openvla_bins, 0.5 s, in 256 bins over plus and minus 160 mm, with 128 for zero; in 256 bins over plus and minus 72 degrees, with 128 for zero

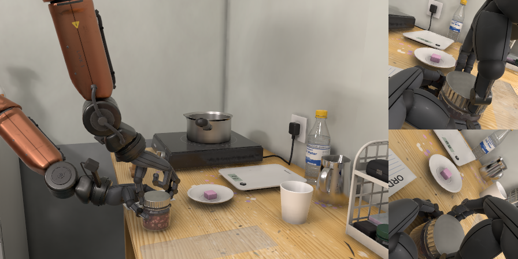R -85 143 723, -1 98 22, 90 -9 43, 50, tips 4 9 103, 21 70 105, 8 73 105, -8 36 47. L -83 176 727, 73 50 -46, -61 17 -78, 54, tips 15 -6 105, 18 -72 105, 4 -73 105, -10 -71 102. Camera 362, 1 -98 -21

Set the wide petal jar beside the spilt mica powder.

127 128 128 128 75 117 114 131 128 128 128 128 128 128 128 128 128 128 128 128 128 128 128 128 128 123 127 128 128 128 128 128 128 128 128 128 128 128
